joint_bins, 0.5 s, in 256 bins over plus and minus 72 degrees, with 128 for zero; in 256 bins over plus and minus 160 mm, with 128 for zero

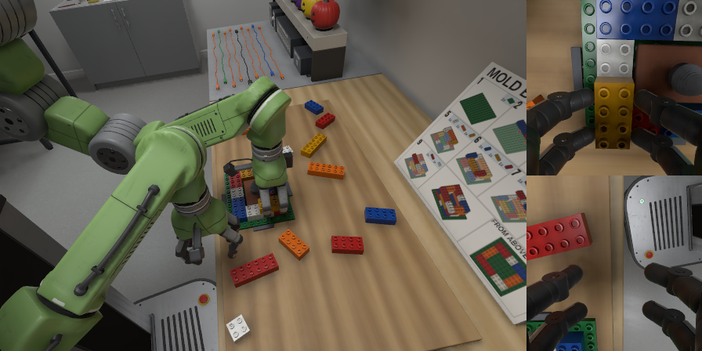R joints -35 -57 77 90 125 142 -10, 286 -54 869, 0 0 -100, -98 18 0, 51, tips 19 -33 147, 18 33 147, -18 33 147, -18 -33 147. L joints -26 -13 58 67 121 148 46, 441 20 859, -1 0 -100, 18 98 0, 31, tips 19 23 145, 18 -24 146, -18 -24 146, -18 23 146. Torso joints 702. Base. Camera 329 -362 1356, 17 67 -72, 94 -34 -9

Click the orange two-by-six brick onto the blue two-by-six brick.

128 128 128 128 128 128 128 103 128 128 128 128 128 128 128 128 128 128 128 128 134 138 133 114 126 131 111 100 128 135 130 128 120 129 128 120 129 128 135 129 128 128 128 128
